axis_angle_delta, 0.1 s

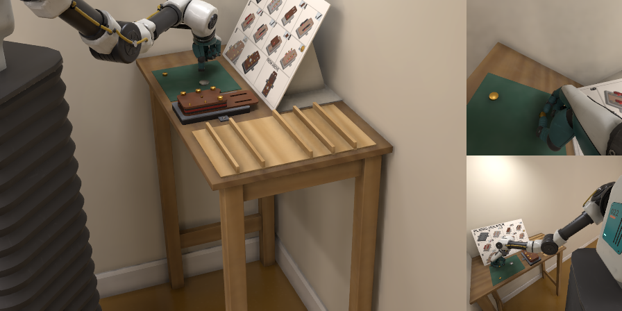R 644 -208 3, 0 0 -100, 92 40 0, 2, tips 18 34 106, 18 58 108, 7 44 69, -9 40 62, -21 40 56. Base. Camera -1104 -1148 851, 78 38 -50, 42 -91 -4

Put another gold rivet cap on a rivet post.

position: -0.2 -0.1 2.8; gripper: 0.0; thumb: 0.0 0.2 -0.1; index: 0.0 -0.3 -0.1; middle: 0.0 0.0 -0.3; ring: -0.1 0.1 -0.2; little: 0.0 0.0 -0.1
base: 0.0 0.0 0.0
